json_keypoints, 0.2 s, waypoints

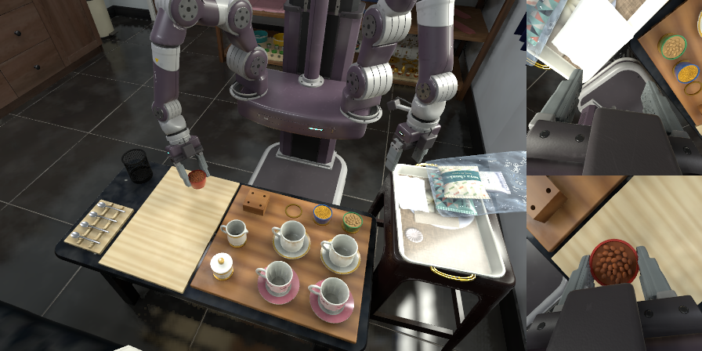R 383 -244 110, 27 41 -87, 84 -54 1, 56. L 231 332 224, 0 0 -100, 65 -76 0, 78. Base. Camera 937 179 822, -64 -23 -73, -33 94 -1
{"right": {"points": [349.8, -293.2, 213.9, 350.6, -223.3, 109.2, 414.7, -264.2, 110.0]}, "left": {"points": [230.8, 331.8, 343.5, 263.0, 294.8, 223.5, 199.3, 369.6, 223.6]}, "base": [0.0, 0.0, 0.000]}

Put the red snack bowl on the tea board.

{"right": {"points": [341.1, -237.8, 214.4, 345.5, -169.7, 110.4, 401.0, -204.1, 110.7]}, "left": {"points": [230.9, 332.1, 343.6, 263.0, 294.7, 223.7, 199.3, 369.5, 223.6]}, "base": [0.0, 0.1, 0.000]}
